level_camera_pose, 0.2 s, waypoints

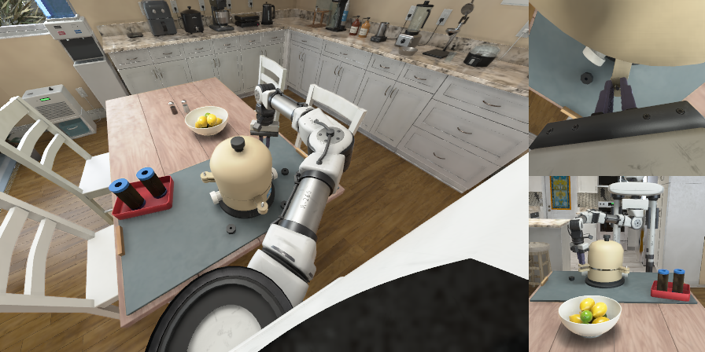R 0 499 588, -2 98 -19, -99 0 11, 13. Base. Head -27 49. Camera 654, 0 75 66, 100 0 0
R500625397498598481401500511013 B500500500 E500500

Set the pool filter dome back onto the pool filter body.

R500630397498598480401500511013
